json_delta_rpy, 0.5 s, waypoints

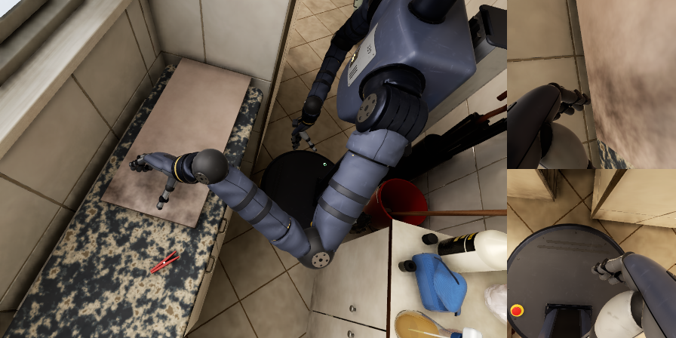R 125 -31 618, -57 44 -70, 63 -31 -71, 96, tips 15 -12 123, 21 106 124, 4 106 125, -13 107 122, -28 104 102. L 545 439 969, 45 55 -70, -72 69 8, 96, tips 15 12 123, 21 -106 124, 4 -106 125, -12 -107 122, -27 -101 104. Camera 295 610 1585, 2 -43 -90, -96 -26 10

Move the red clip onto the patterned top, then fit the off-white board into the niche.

{"right": {"position": {"x": 0.0, "y": -0.1, "z": 0.0}, "thumb": {"thumb_x": -0.1, "thumb_y": 0.0, "thumb_z": 0.0}, "index": {"index_x": 0.0, "index_y": -0.1, "index_z": 0.0}, "middle": {"middle_x": 0.0, "middle_y": -0.1, "middle_z": 0.0}, "ring": {"ring_x": 0.0, "ring_y": -0.1, "ring_z": 0.0}}, "left": {"position": {"x": 92.4, "y": -174.6, "z": 0.1}, "rotation": {"roll": -2.5, "pitch": 12.6, "yaw": -4.3}, "thumb": {"thumb_x": 0.0, "thumb_y": 0.1, "thumb_z": 0.0}, "index": {"index_x": 0.8, "index_y": 0.4, "index_z": 0.4}, "middle": {"middle_x": 0.0, "middle_y": 0.3, "middle_z": 0.1}, "ring": {"ring_x": 0.1, "ring_y": -0.3, "ring_z": -0.5}, "little": {"little_x": -0.7, "little_y": -3.2, "little_z": -2.1}}}
